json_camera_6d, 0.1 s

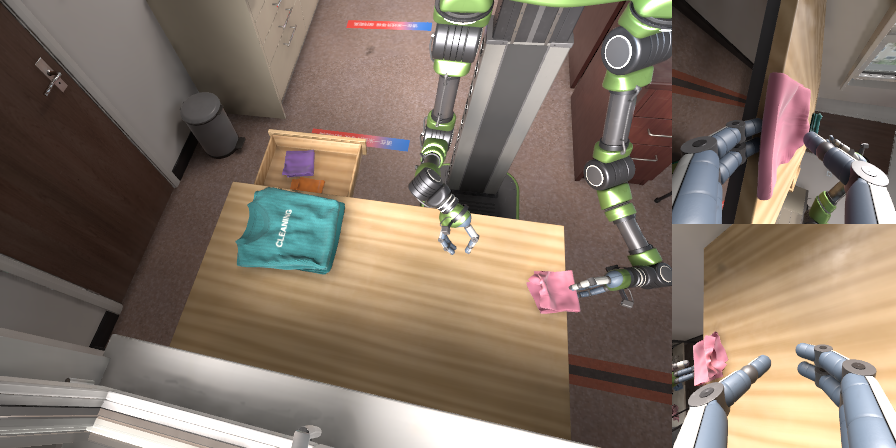R 379 75 1173, 28 84 46, -84 -3 55, 27, tips 0 -23 146, 12 21 146, -12 22 147. L 732 201 1178, -89 31 34, -44 -36 -82, 42, tips 0 30 145, 12 -30 146, -12 -29 146. Base. Camera 2022, -11 -44 -89
{"right": {"position": [0.379, 0.075, 1.173], "rotation": [-0.474, 0.540, -0.696, -0.836, -0.026, 0.549], "gripper": 0.027, "thumb": [0.000, -0.023, 0.146], "index": [0.012, 0.021, 0.146], "middle": [-0.012, 0.022, 0.147]}, "left": {"position": [0.732, 0.201, 1.178], "rotation": [0.130, 0.881, -0.455, -0.440, -0.360, -0.823], "gripper": 0.042, "thumb": [0.000, 0.030, 0.145], "index": [0.012, -0.030, 0.146], "middle": [-0.012, -0.029, 0.146]}, "base": [0.000, 0.000, 0.000]}

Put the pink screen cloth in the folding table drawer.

{"right": {"position": [0.379, 0.075, 1.173], "rotation": [-0.474, 0.540, -0.696, -0.836, -0.026, 0.549], "gripper": 0.028, "thumb": [0.000, -0.023, 0.146], "index": [0.012, 0.021, 0.146], "middle": [-0.012, 0.022, 0.147]}, "left": {"position": [0.734, 0.201, 1.180], "rotation": [0.130, 0.881, -0.455, -0.441, -0.359, -0.822], "gripper": 0.033, "thumb": [0.000, 0.025, 0.145], "index": [0.012, -0.025, 0.146], "middle": [-0.012, -0.024, 0.146]}, "base": [0.000, 0.000, 0.000]}
